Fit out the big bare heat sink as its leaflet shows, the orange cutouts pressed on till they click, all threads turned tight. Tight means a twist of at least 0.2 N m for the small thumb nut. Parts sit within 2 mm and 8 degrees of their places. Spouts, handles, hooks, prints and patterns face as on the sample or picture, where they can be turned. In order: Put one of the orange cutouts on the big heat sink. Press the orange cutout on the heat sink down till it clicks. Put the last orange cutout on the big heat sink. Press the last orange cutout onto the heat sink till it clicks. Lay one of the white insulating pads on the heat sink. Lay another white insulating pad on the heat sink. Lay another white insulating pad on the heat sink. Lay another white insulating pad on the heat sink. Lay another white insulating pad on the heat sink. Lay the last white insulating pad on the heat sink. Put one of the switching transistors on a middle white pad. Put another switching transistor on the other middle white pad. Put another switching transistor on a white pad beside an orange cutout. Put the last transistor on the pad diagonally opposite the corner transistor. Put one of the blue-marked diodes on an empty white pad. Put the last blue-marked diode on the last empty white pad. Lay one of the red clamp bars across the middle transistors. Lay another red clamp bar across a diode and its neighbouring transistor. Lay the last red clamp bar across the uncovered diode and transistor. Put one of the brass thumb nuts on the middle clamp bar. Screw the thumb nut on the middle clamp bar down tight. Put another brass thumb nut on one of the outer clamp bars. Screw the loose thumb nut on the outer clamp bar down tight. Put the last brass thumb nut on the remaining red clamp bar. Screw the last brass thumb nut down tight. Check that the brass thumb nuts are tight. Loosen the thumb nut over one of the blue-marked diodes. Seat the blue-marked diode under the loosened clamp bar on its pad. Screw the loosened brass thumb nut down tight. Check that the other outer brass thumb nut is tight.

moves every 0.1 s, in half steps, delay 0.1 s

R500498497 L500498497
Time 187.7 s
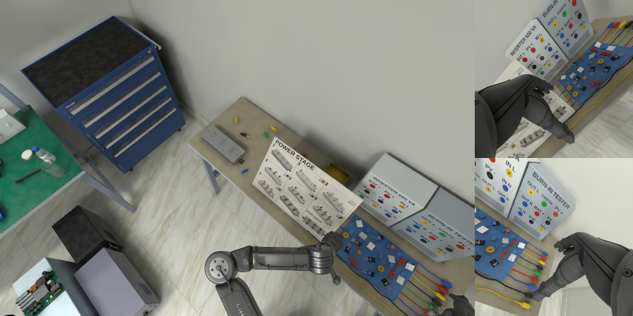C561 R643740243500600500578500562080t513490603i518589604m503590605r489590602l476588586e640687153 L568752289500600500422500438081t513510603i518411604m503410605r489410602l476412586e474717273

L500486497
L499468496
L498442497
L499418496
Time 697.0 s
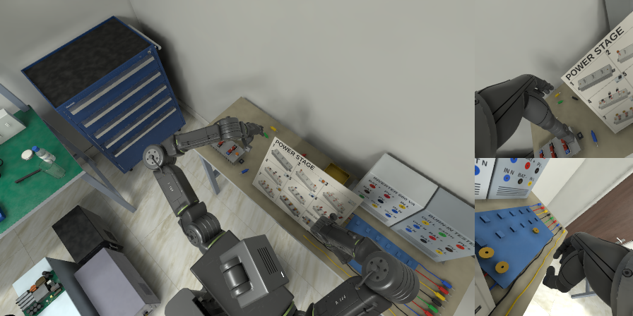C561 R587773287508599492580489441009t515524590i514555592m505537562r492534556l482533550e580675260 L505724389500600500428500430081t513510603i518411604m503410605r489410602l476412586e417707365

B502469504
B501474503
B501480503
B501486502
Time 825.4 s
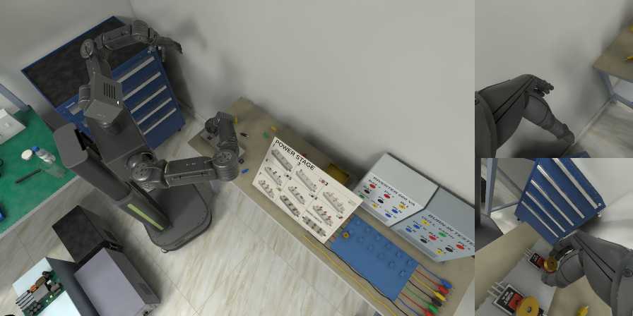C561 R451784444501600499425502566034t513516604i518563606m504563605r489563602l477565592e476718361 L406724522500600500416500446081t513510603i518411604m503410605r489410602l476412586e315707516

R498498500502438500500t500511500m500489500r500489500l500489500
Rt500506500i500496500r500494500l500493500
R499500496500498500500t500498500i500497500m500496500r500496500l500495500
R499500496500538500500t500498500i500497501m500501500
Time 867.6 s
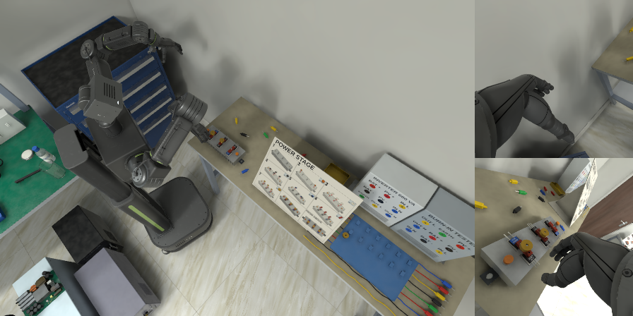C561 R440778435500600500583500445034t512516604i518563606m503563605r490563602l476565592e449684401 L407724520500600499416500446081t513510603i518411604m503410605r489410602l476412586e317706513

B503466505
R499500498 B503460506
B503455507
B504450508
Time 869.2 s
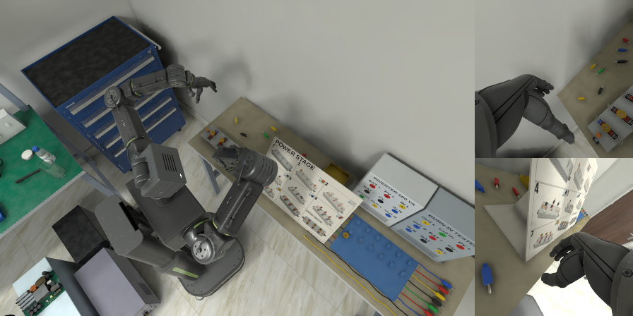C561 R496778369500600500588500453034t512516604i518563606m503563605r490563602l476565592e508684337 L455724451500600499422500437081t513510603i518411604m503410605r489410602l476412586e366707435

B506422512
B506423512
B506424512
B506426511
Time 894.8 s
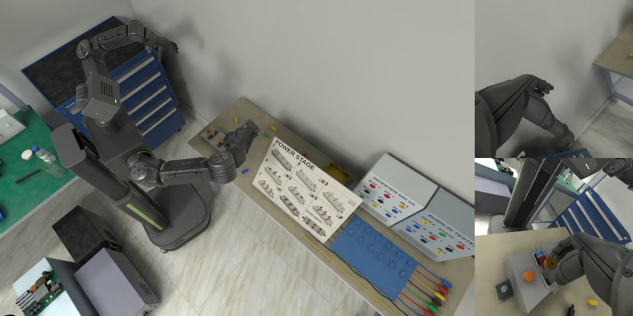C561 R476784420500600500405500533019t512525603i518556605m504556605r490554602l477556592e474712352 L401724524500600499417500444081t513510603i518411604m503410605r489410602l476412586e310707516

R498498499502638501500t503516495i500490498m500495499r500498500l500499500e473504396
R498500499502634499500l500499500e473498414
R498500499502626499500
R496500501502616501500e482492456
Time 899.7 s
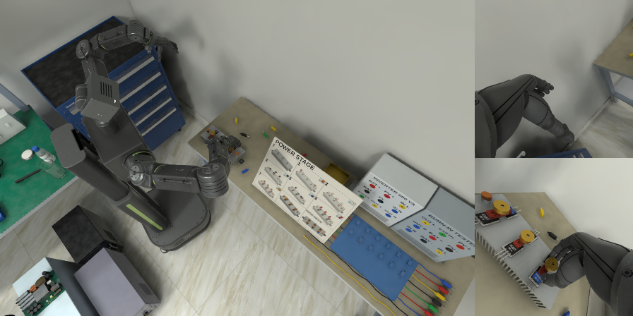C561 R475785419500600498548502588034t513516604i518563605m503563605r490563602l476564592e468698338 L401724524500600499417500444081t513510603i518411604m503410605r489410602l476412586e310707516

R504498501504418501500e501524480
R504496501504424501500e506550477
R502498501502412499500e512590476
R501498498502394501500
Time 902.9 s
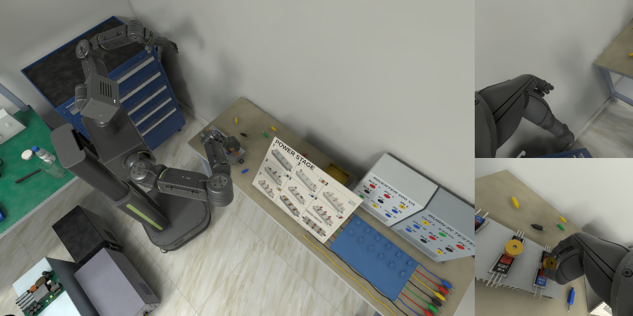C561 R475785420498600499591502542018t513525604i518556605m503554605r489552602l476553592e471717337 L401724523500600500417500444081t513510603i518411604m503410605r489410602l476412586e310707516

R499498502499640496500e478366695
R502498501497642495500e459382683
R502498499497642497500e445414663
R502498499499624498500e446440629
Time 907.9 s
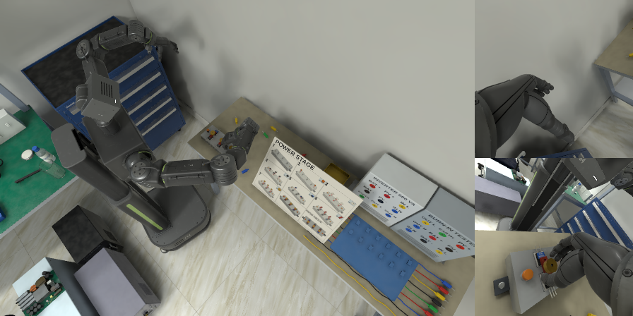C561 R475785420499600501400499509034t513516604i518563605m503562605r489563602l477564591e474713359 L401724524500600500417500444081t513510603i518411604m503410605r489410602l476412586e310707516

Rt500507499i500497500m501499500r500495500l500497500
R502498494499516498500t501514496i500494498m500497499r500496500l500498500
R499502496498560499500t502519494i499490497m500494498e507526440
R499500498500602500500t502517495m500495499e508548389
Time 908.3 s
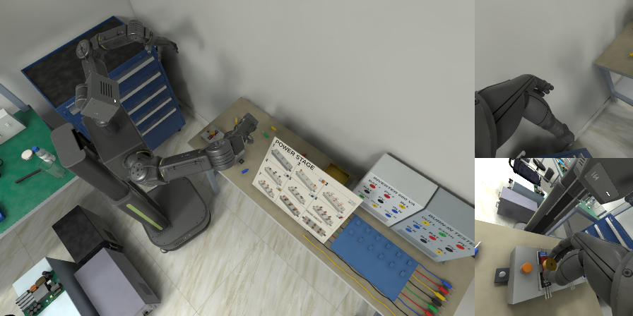C561 R476784420500600500401500487021t513523604i518557605m504557605r489554602l477556592e473707366 L401724524500600500417500444081t513510603i518411604m503410605r489410602l476412586e310707516

R497500495500628500500i499491498l500499500e502560358
R497498495502638501500m500498500e489546359
R497498497502642501500i500491498
R496498499502638501500m500497499
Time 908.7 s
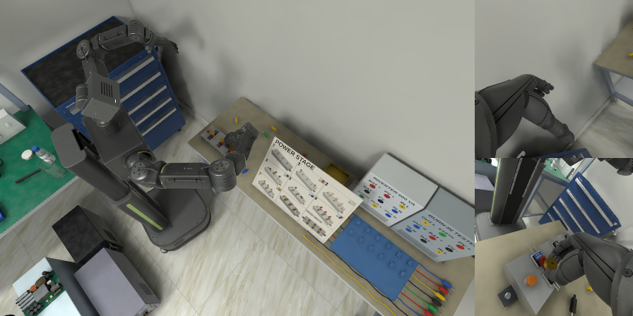C561 R476785419501600499413501549018t511525603i517556605m503555605r489552602l477554592e473714346 L401724524500600500417500444081t513510603i518411604m503410605r489410602l476412586e310707516

R498500499502632501500t505516495i500489497m500495499r500498500l500498500e474490419
R498500499502624501500
R496500499502614501500e482476464
R494500498502606501500e488498474
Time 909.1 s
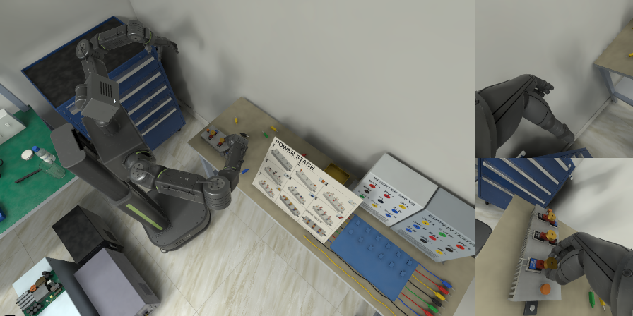C561 R476785419501600498473502596017t511526603i519557605m503555605r489551602l477553592e469713331 L401724524500600499417500444081t513510603i518411604m503410605r489410602l476412586e310707516

R494500500502604501500e494534474
R496500501502614499500
R498500501503628497500
R499498502503638497500e526518558
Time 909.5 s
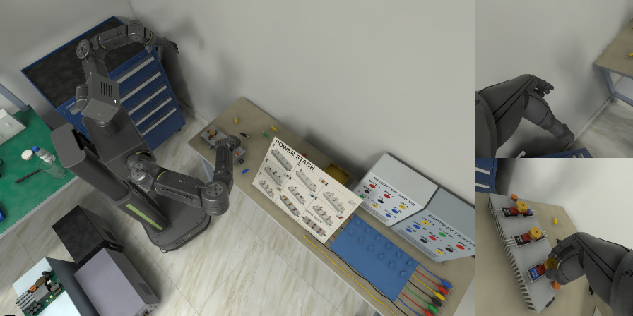C561 R475785419499600498534502594017t511526603i519557605m503555605r489550602l477552591e467715328 L401724524500600499417499444081t513510603i518411604m503410605r489410602l476412586e311707516

R499498504503640497500e533498597
R499500504503640497500e531460636
R497500503501640498500e515408671
R499500502499640498500t505516495i498488497e489372692
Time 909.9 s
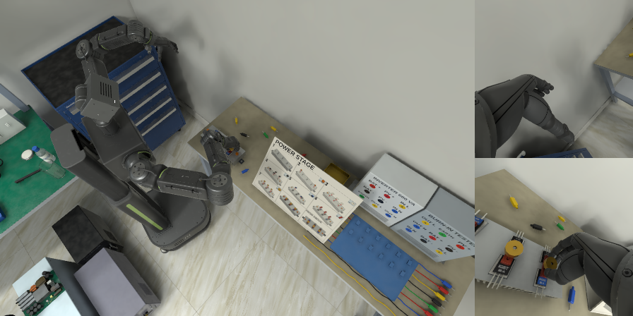C561 R475785420498600500591501540017t512526603i519557605m503555605r489550602l477552591e472716340 L401724524500600500417500444081t513510603i518411604m503410605r489410602l476412586e311707516

R502498501497640497500e465374689
R502498499497642497500e447400672
R502498499497634497500e441428646
R502498499499606498500e449452607
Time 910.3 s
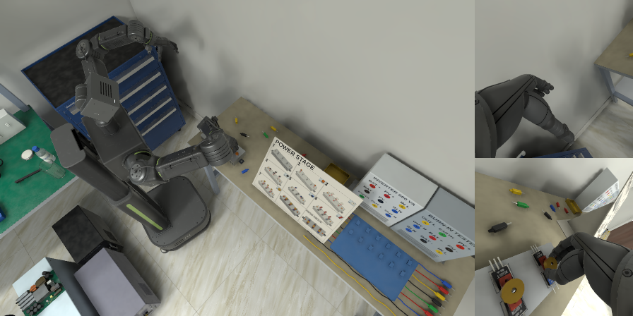C561 R475785420499600501596501471017t512526604i517557605m503555605r489550602l477552591e469696370 L401724524500600500417500444081t513510603i518411604m503410605r489410602l476412586e311707516

R502498499499572498500e465474570
R501498498501538498500
hold
hold
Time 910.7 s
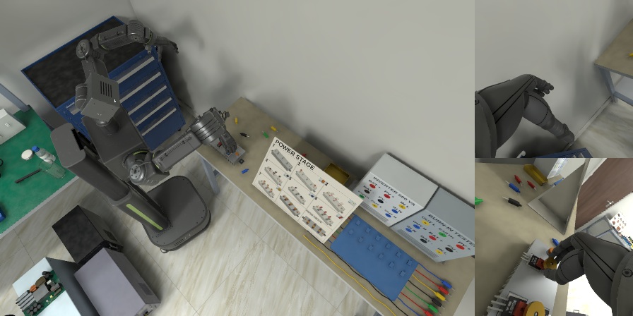C561 R476785420500600500564500423017t513525604i517556605m503554605r489550602l477552591e462690384 L401724524500600500417500444081t513510603i518411604m503410605r489410602l476412586e311707516

hold
R501500498500502500500t503512497i500492498m501497499
R501500498500504500500t501503499i500498499m500499499
Rt500499500i500501500m500501500r500501500l500501500
Rt500499500i500501500m500501500r500502500l500502500
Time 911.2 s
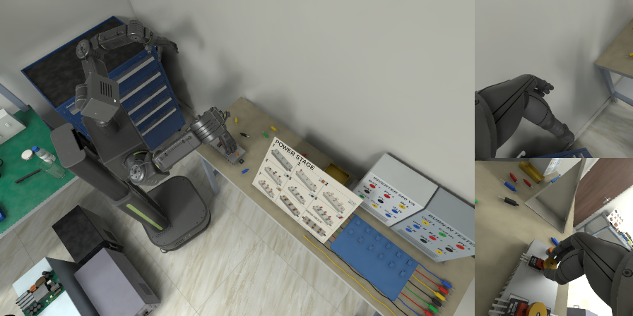C561 R476785420500600500560500420018t512525604i517557605m503555605r489550602l477552591e462690385 L401724524500600499417500444081t513510603i518411604m503410605r489410602l476412586e311707516

Rt501498500i500502500m500502500r500503500l500503500
Rt501498500i500502500m500503500r500503500l500503500
Rt501493500i500506500m500507500r500508500l500508500
Rt500494500i500504500r500510500l500509500
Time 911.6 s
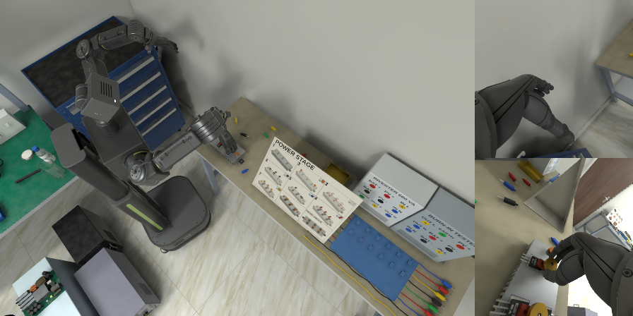C561 R476785420500600500559500419023t513522604i517559605m503557605r489553602l477555592e462690385 L401724524500600499417500444081t513510603i518411604m503410605r489410602l476412586e311707516

Rl500508500
hold
hold
Rm501500500
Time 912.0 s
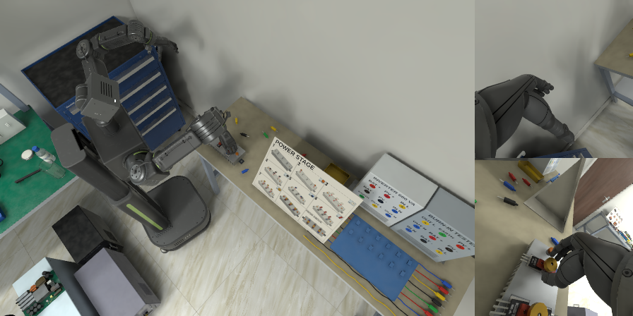C561 R476785420500600500559500419034t513516604i517563605m503563605r489563602l477565592e462690385 L401724524500600499417500444081t513510603i518411604m503410605r489410602l476412586e310707516

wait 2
R501498496500486500500
R501498496500466500500e495488495
R501498496500428500500
R499500498500396500500
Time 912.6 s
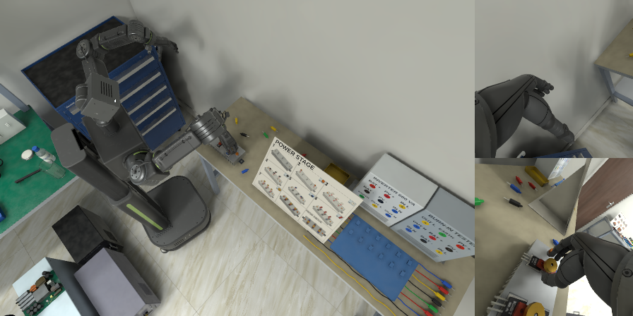C561 R476785420500600500565500424034t513516604i517563605m504563605r489563602l477565592e462689384 L401724524500600499417500444081t513510603i518411604m503410605r489410602l476412586e310707516

R497498497500372500500e509480432
R497500497499364502500e527500397
R497498497501362502500e537526365
R497500495502362501500e539548341
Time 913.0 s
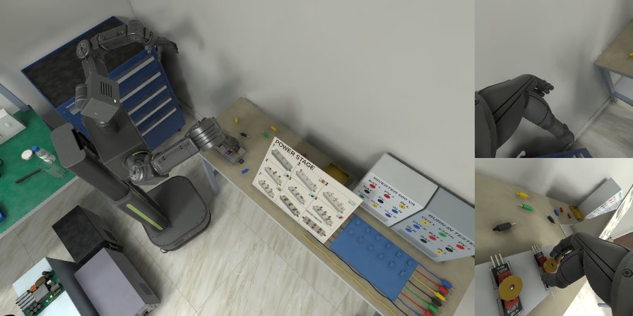C561 R476785420500600499600500490034t513516604i517563605m504563605r489563602l477565592e463686375 L401724524500600499417500444081t513510603i518411604m503410605r489410602l476412586e310707516

R497498495502362501500e530564330
R497500495502362499500e514564336
R499498496502370501500e500560364
R502500494502378501500e493546399
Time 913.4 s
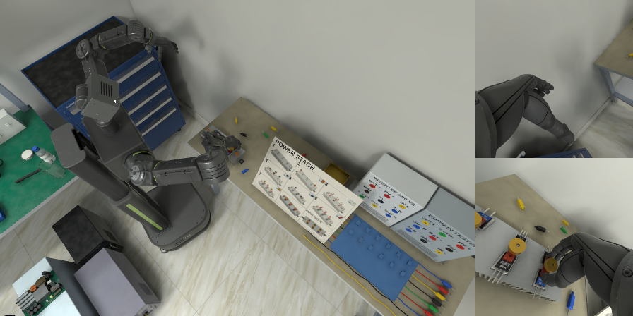C561 R475785420500600499576501565034t513516604i517563605m504563605r489563602l477565592e468694348 L401724524500600499417500444081t513510603i518411604m503410605r489410602l476412586e310707516

R501498496502392501500
R503498497504406501500e496520468
R504496499504418501500e501528480
R504496501504424499500e507556475
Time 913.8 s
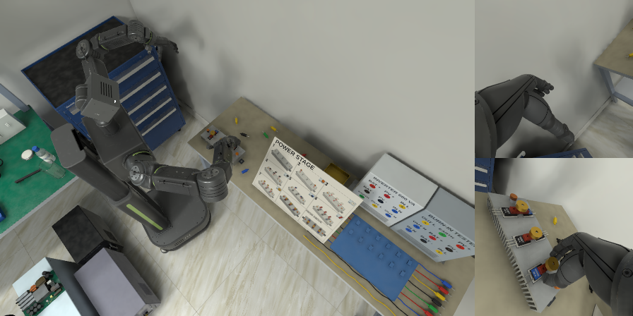C561 R475785419500600498528502596034t513516604i517563605m504563605r489563602l477565592e467700335 L401724524500600499417500444081t513510603i518411604m503410605r489410602l476412586e310707516

R502498501502412499500e512590476
R501500498502394501500
R499498496501376502500
R499496498503366503500
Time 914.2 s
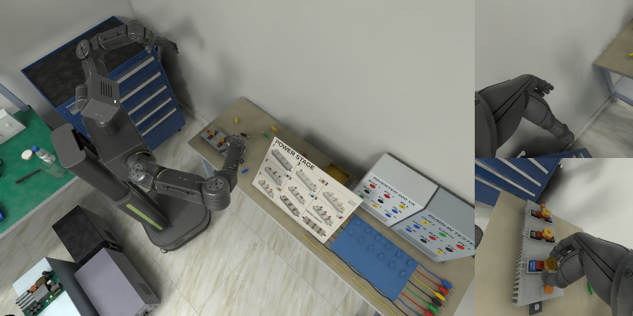C561 R476785419501600498470502595034t513516604i517563605m504563605r489563602l477565592e469712331 L401724524500600500417500444081t513510603i518411604m503410605r489410602l476412586e311707516

R498496501503360503500e528532590
R498498501502360501500
R498498501502362501500e520494621
R495500503500366500500e506444642
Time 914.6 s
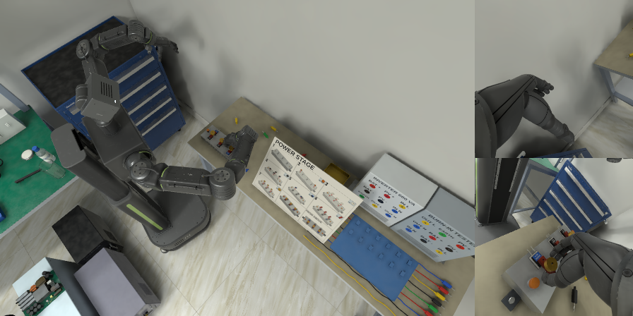C561 R476785419500600500416500554034t513516604i517563605m504563605r489563602l477565592e473719343 L401724524500600500417500444081t513510603i518411604m503410605r489410602l476412586e311707516

R498498501500388500500t500504501i500495500m500495500r500495500l500494500e493410647
R502496499499428498500t500510501i500489500m500489500r500489500l500489500e486416610
Rt500503500i500498500m500499500r500494500l500494500
Rt501510498i500495499m500497499r500494500l500495500
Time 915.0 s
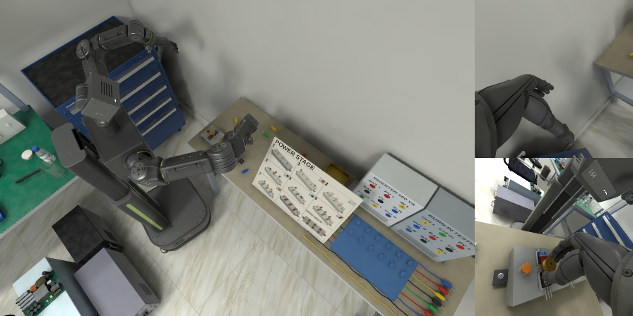C561 R476785420499600501401499487023t513521605i518557606m504556606r489556602l477557592e473709364 L401724524500600499417500444081t513510603i518411604m503410605r489410602l476412586e310707516

R502500494499520498500t501515495i500492497m500497498l500497500e502506484
R499500496498564499500t502519494i500490497m500494498e509530434
R497500495500606500500m500496499e510550389
R497500495500630500500i499490498m500495499r500499500l500499500e501560360
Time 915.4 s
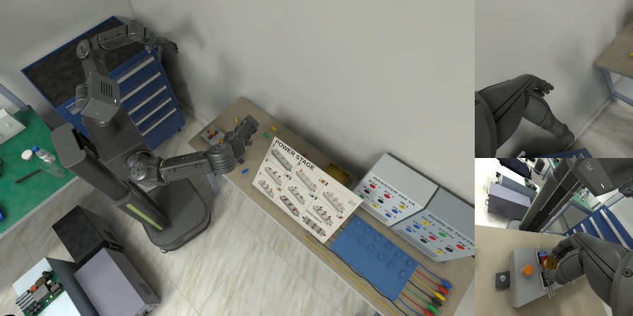C561 R476785420500600500400500505019t512525604i518556605m504556604r489552602l477554592e473708363 L401724524500600499417499444081t513510603i518411604m503410605r489410602l476412586e310707516

R497500495500638500500e489550361
R499498498500640500500
R499498498502638501500i499490497
R499500498502632499500e472494416
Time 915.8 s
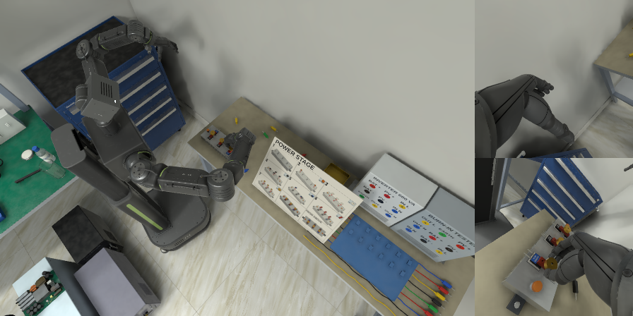C561 R476785419500600498434501575018t512525604i518556605m503556605r489552602l477553592e472716341 L401724524500600499417500444081t513510603i518411604m503410605r489410602l476412586e310707516

R499500498502626499500e476490440
R496500499502618499500e482500456
R496500501502610501500e490520468
R496500501502612501500
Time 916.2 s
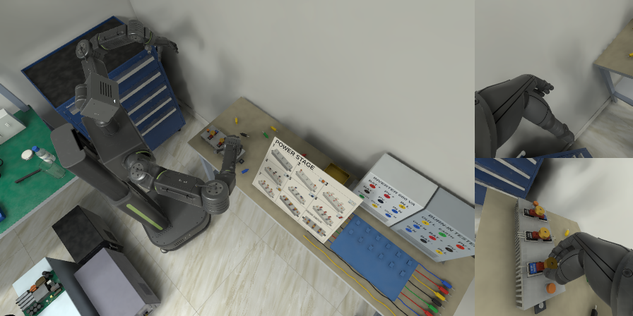C561 R476785419500600498493502600018t513526604i518557605m503556605r489552602l477553592e468714329 L401724524500600499417500444081t513510603i518411604m503410605r489410602l476412586e310707516

R498500499502624499500
R500500500503634497500
R499500502503640497500e529512578
R499498502501640496500e535484612
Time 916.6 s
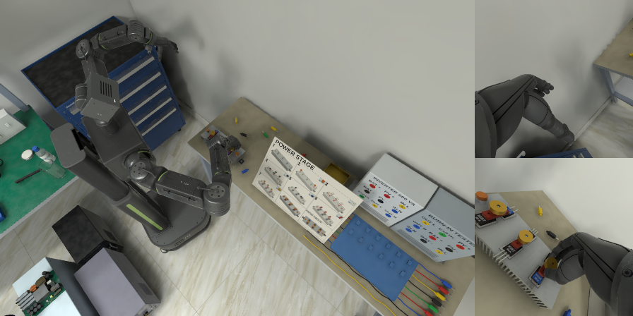C561 R475785420499600499566501575018t513526604i518557605m503557605r489552602l477553592e468719328 L401724524500600499417500444081t513510603i518411604m503410605r489410602l476412586e310707516

R499500504501640498500e528422656
R499500502499640498500e506374690
R502498499497640497500e480356697
R503498497495642497500t504514495m500493497e458378685
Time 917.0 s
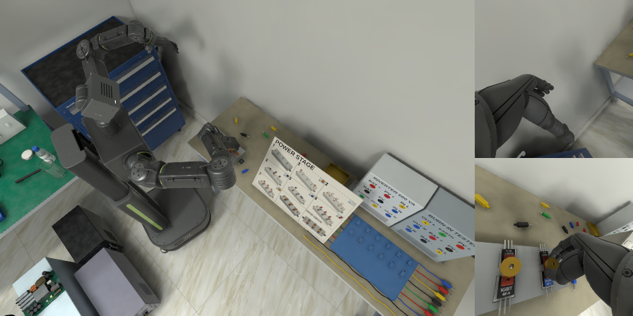C561 R475785420498600501599502514018t511526604i517556605m503557605r489552602l477553592e473710350 L401724523500600500417500444081t513510603i518411604m503410605r489410602l476412586e311707516

R503498495495642497500e450420659
R503498497497624497500e454450622
R503496497499592498500e464470584
R501496496499556498500e474482551
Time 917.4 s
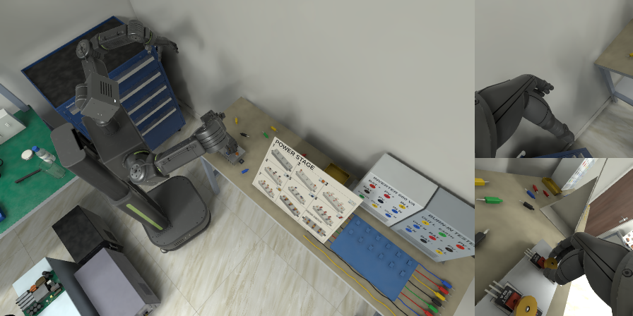C561 R476785420500600500573501432018t513525604i517556605m503556604r489552602l477553592e466694377 L401724524500600499417500444081t513510603i518411604m503410605r489410602l476412586e311707516

hold
R499498498500510500500t501516495m501495499
hold
hold
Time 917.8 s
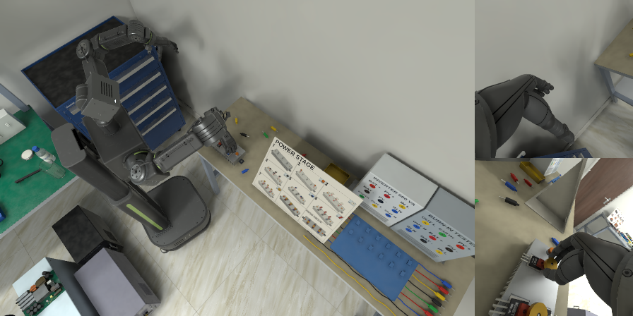C561 R476785420500600500560500420018t513525604i517556605m503556605r489552602l477553592e463691383 L401724524500600499417500444081t513510603i518411604m503410605r489410602l476412586e311707516

hold
R501498496500502500500t501508498i500495499m500497499e496496507
Rt500501500i500499500m499500500e493492511
Rt500499500i500501500m500501500r500501500l500501500
R499498498500502500500t500499500i500502500m500502500r500502500l500502500
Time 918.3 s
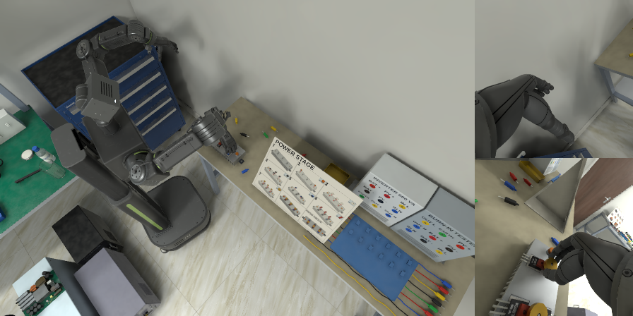C561 R476785420500600500560500420019t513524604i518556605m503556605r489552602l477553592e463691384 L401724524500600499417500444081t513510603i518411604m503410605r489410602l476412586e310707516

Rt500499500i500502500m501503500r500503500l500503500
Rt500498500i500503500m500503500r500504500l500504500
Rt500494500i500504500m500504500r500509500l500509500
Rr500509500l500509500
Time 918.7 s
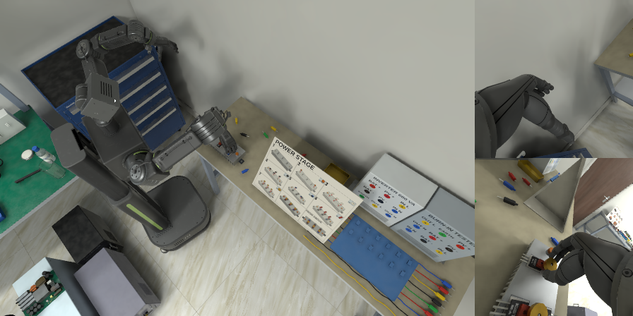C561 R476785420500600500559500419024t513522604i518559605m504559605r489555602l476556592e462690385 L401724524500600499417500444081t513510603i518411604m503410605r489410602l476412586e310707516

Rm500503500
Ri500501500
Rt500499500i500501500
hold
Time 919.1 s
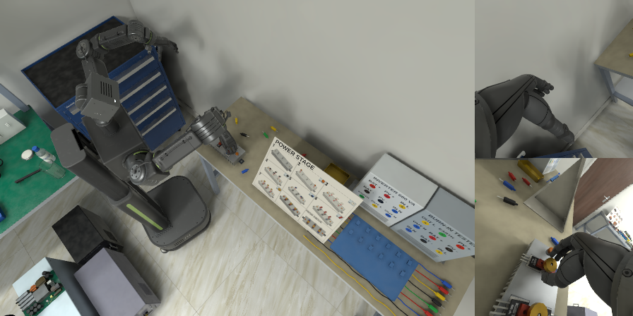C561 R476785420500600500559500419034t513516604i518563605m503563605r489564602l476565592e462690385 L401724524500600499417500444081t513510603i518411604m503410605r489410602l476412586e310707516

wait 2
R501500498500486500500e492490506
R501500498500466500500
R501500496500428500500
R499498496500394500500
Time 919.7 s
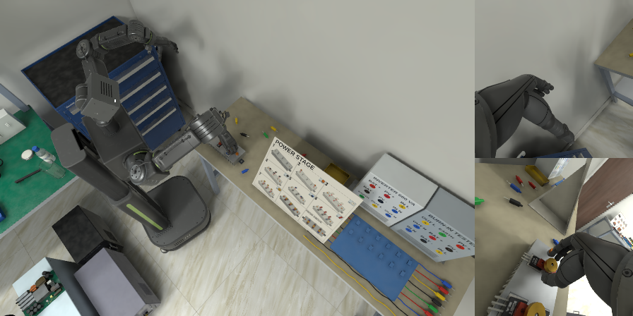C561 R476785420500600500568500426034t513516604i518563605m503563605r489564602l476565592e461689385 L401724524500600499417500444081t513510603i518411604m503410605r489410602l476412586e310707516

R497500495500370500500e515486427
R497498497500362500500e530504394
R497500497502360501500e540530362
R497498497502360501500e538548338
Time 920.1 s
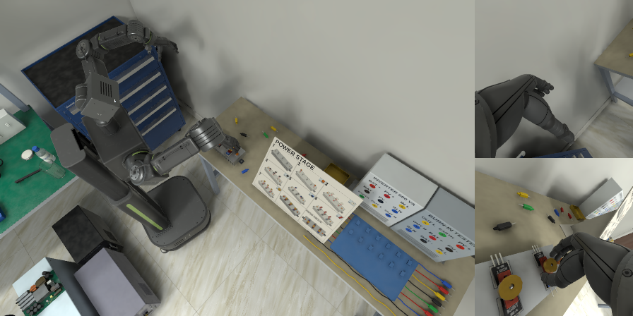C561 R476785420500600499600500491034t513516604i518563605m503563605r489564602l476565592e463686375 L401724524500600499417500444081t513510603i518411604m503410605r489410602l476412586e310707516

R497500495502360501500e528562330
R497498495502362501500e512566336
R500498494502372501500e500560366
R502498494502382501500e493546401
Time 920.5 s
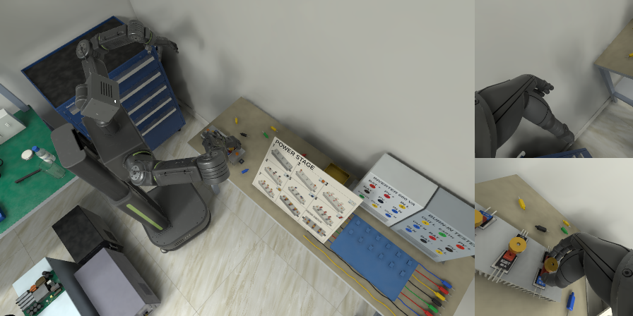C561 R475785420499600499575501567034t513516604i518563605m503563605r489564602l476565592e468694348 L401724524500600499417500444081t513510603i518411604m503410605r489410602l476412586e310707516

R503498497502394501500
R502498499504406501500
R504496501504418501500e501526480
R504496501504424499500e507556473
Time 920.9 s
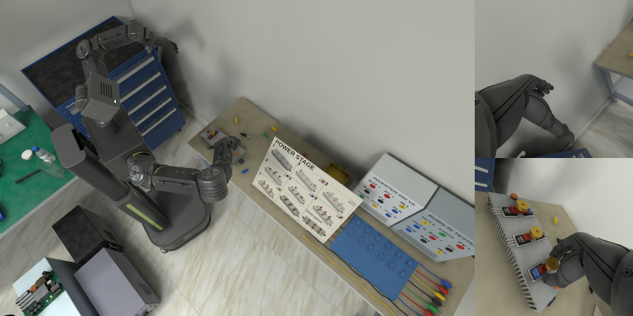C561 R475785419500600498522502598034t513516604i518563605m503563605r489564602l476565592e467700335 L401724524500600499417500444081t513510603i518411604m503410605r489410602l476412586e311707516

R504498501502412499500e513594472
R501500498502394501500
R499500496501376502500
R499498498503366503500e527550565
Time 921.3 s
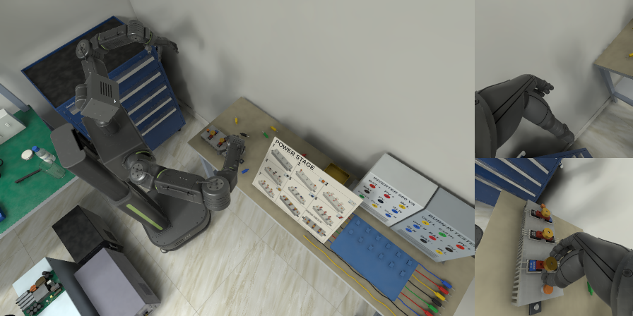C561 R476785419501600498470502595034t513516604i518563605m503563605r489564602l476565592e469712331 L401724524500600500417500444081t513510603i518411604m503410605r489410602l476412586e310707516

R498496501503360503500
R498496501502360501500e527512612
R498496501502382501500t500505500i500494500m500495500r500494500l500494500
R498498499500424500500t500511500i500489500m500489500r500488500l500489500
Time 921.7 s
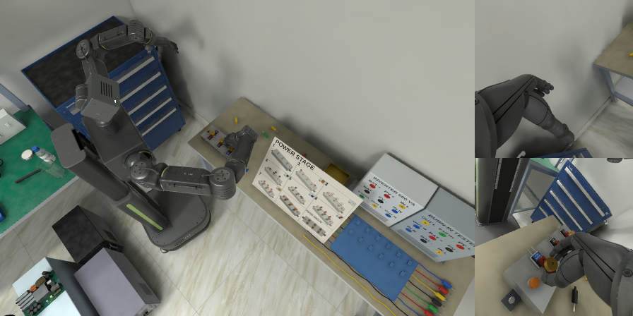C561 R476785419500600500415500553034t513516604i518563605m503563605r489564602l476565592e473719343 L401724524500600500417500444081t513510603i518411604m503410605r489410602l476412586e310707516

Rt500503500i500498500m500499500r500494500l501494500
R501498498499492498500t501508498i500496499m500499499r500496499l501496500
R501498498499526498500t501513496i499493497m500499498
R499500498500570500500t501514496m500497499e491488446
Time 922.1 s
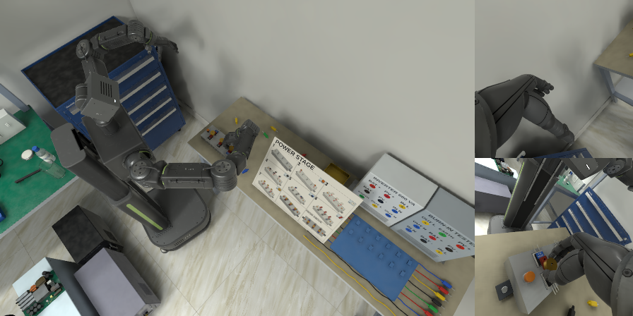C561 R476785420500600500403500523021t513524604i518557605m503558605r489555602l477556592e474719351 L401724524500600500417500444081t513510603i518411604m503410605r489410602l476412586e310707516

R499500498500610500500t501510497m500497499r500498500l500498500
R497498497500632500500t501509498m500497500
R499498498500636500500t501510498i500492499
R498500499501632498500t501512497i500491498m500496499
